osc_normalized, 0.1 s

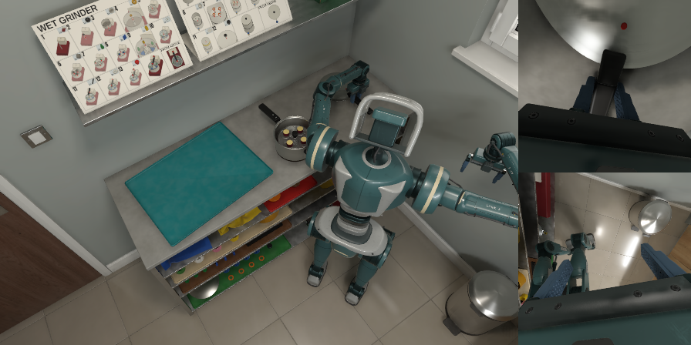R 275 -367 194, 0 0 -100, 0 -100 0, 110. L 629 260 22, 0 0 -100, 88 -47 0, 32. Base. Camera -840 -97 1498, 46 33 -82, 49 -87 -7

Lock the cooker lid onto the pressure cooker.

[0.000, 0.000, 0.000, 0.000, 0.000, 0.000, -1.00, 0.001, 0.001, 0.029, 0.000, 0.000, 0.000, 1.00, 0.000, 0.000, 0.000]
